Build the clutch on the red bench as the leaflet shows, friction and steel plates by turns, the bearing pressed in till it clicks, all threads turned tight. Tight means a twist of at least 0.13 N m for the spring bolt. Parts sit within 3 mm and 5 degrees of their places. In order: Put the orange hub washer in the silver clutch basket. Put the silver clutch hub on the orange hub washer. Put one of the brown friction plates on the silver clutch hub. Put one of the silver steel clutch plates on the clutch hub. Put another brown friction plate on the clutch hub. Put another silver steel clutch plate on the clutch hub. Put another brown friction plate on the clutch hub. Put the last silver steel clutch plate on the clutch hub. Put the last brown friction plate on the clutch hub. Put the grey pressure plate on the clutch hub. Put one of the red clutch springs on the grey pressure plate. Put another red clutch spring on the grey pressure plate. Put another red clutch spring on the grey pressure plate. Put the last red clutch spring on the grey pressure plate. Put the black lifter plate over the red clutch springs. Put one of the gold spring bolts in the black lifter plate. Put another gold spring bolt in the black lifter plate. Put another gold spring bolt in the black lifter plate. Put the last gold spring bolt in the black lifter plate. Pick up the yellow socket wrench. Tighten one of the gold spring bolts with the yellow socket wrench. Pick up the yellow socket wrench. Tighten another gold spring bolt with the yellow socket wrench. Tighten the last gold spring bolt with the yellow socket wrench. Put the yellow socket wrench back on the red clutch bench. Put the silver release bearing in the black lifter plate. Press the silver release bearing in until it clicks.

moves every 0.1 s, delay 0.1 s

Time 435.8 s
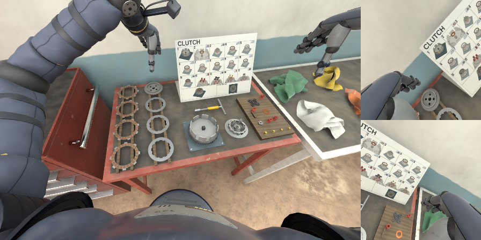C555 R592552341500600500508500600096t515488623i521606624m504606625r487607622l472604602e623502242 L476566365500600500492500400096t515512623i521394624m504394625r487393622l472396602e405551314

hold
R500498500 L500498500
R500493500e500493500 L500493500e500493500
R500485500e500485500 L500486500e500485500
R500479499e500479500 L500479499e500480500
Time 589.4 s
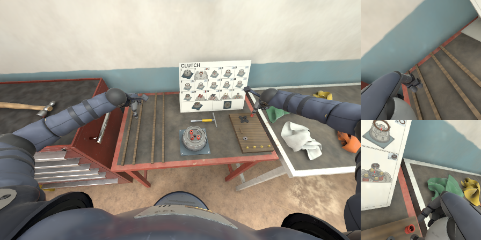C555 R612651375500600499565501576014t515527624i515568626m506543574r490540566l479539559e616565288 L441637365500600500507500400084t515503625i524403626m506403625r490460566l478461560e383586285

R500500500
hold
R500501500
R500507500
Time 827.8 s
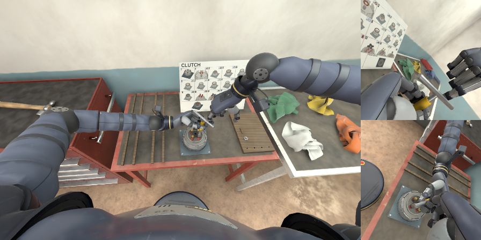C555 R539603320531595498405531509047t515504623i515589624m506544574r490541566l478539560e617544288 L525618327583500445445500417004t515463625i522443626m504443625r491470582l479461560e406584307

R463501503499493500500 Li499500499
R466500518499493500500
R477500530500493500500 Lt500500499
R490500537500493500500 Lt500501500
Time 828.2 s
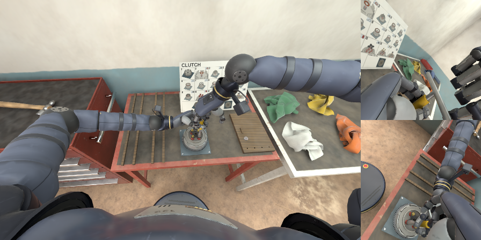C555 R524603323531595501405531499047t515504623i516588624m506544574r490541566l478539560e605543299 L525618327583500445445500417002t515460625i521443625m504443625r491470582l479461560e407584307

R506500538500493500500i499501500 Lt500502500
R519500534501493501500 Li499501500
R531500522501494501500e510501493 Lr501499500
R537499508500494500500 Li499503499
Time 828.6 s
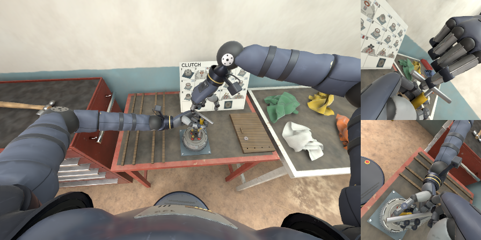C555 R528603338531595504405531489048t515504623i515590624m506544574r490541566l478539560e604545300 L525618327583500445445500417004t515462624i521442626m504443625r491470582l479461560e407584307

R536499492500493499500 Li499504499
R529500479500493500500 Li500503499
R516500470500493500500
R503500465500493500500i500499500 Li502500500
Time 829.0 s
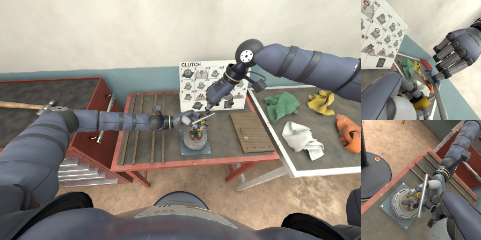C555 R542603334530595507407531480047t515504623i515590624m506544574r490541566l478539560e614546292 L525617327583500445445500417004t515463624i520445625m504443625r492469582l479461560e406584307

R487501468500493499500i500499500 Lt500498500i502498501
R474501475500493499500e489495510 Li502497501
R464500489499493500500e478495520 Lt500497500i500498501
R461500503499494500500e471498525 Lt500497499i499500500
